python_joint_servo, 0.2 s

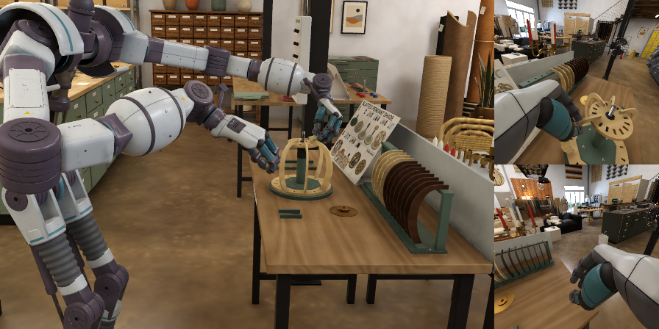R joints 67 56 -63 130 23 -77 114, 661 -153 1063, 36 44 -82, 83 -56 6, 14, tips 21 41 153, 34 75 155, 9 75 155. L joints 87 56 -82 56 137 -69 -36, 767 433 1006, -33 -51 -80, -83 55 0, 1, tips 21 -46 154, 29 -68 154, 7 -67 153. Torso joints 530. Base. Camera 856 -1402 1437, -19 94 -29, 98 20 2
right.servo_j([1.167, 0.981, -1.095, 2.265, 0.404, -1.342, 1.992])
right.gripper.move(0.014)
right.move_thumb(0.021, 0.041, 0.153)
right.move_index(0.034, 0.075, 0.155)
right.move_middle(0.009, 0.075, 0.155)
left.servo_j([1.527, 0.972, -1.429, 0.976, 2.398, -1.210, -0.628])
left.gripper.move(0.001)
left.move_thumb(0.021, -0.046, 0.154)
left.move_index(0.029, -0.068, 0.154)
left.move_middle(0.007, -0.067, 0.153)
torso.move(0.530)
base.move(0.000, 0.000, 0.000)

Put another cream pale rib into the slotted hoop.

right.gripper.move(0.013)
right.move_thumb(0.021, 0.042, 0.153)
right.move_middle(0.008, 0.075, 0.155)
left.servo_j([1.526, 0.975, -1.428, 0.980, 2.398, -1.209, -0.626])
left.gripper.move(0.002)
left.move_thumb(0.021, -0.045, 0.154)
left.move_middle(0.007, -0.068, 0.153)
